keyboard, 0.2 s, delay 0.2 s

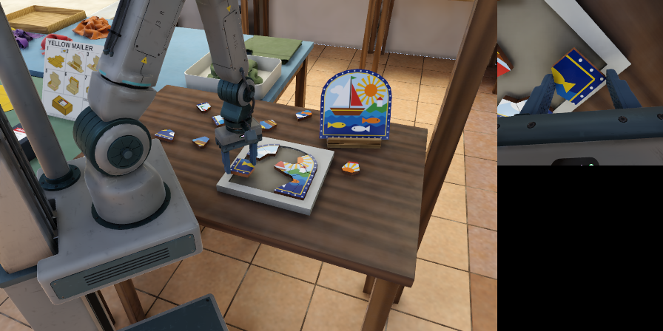R -44 627 803, -1 100 1, -90 0 -44, 65. Base. Camera 690, -2 62 79, 100 3 0

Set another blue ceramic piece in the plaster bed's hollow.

> x11
